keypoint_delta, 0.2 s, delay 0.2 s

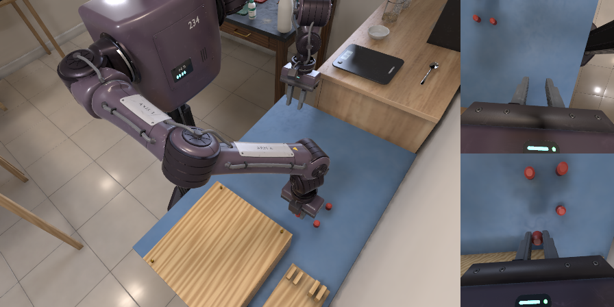R 127 825 362, 0 100 0, 76 0 -65, 19. L 144 669 680, -12 98 -17, -81 0 58, 30. Base. Camera 901, -8 80 59, 99 10 0

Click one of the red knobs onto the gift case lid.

R487444485514500489486500513 L513506477491501516508502499 B500500500
